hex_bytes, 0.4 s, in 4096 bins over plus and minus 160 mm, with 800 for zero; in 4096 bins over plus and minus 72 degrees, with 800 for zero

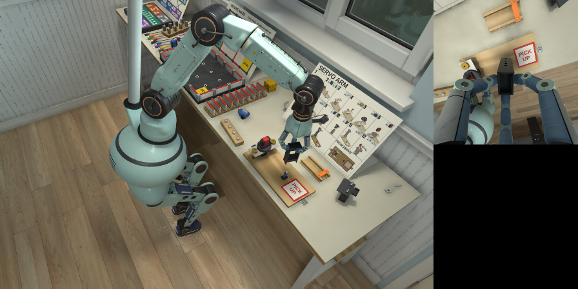R 290 796 699, 3 100 1, -31 2 -95, 27, tips 0 -22 145, 19 11 146, -18 10 145. Base. Camera 1734, 1 75 66, 100 -2 0

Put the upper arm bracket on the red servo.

800800800800800800EA28008008008008008008008008006EFA877FD
